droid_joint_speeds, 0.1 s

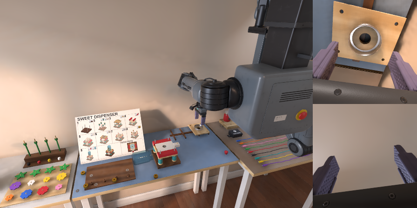R joints -10 6 1 138 -2 -20 -23, 513 -245 472, 95 6 31, 10 87 -49, 94. L joints 82 1 -114 57 -66 6 62, 554 30 95, 0 0 -100, 100 6 0, 86. Torso joints 507. Base. Camera -555 608 845, 88 -19 -44, -22 -98 -2

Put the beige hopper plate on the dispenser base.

[-0.01, 0.00, 0.01, 0.01, 0.00, 0.00, 0.01, 0.00, -0.16, -0.07, -0.07, -0.19, 0.12, -0.03, -0.09, 0.08, -0.001, 0.000, 0.000, 0.00]
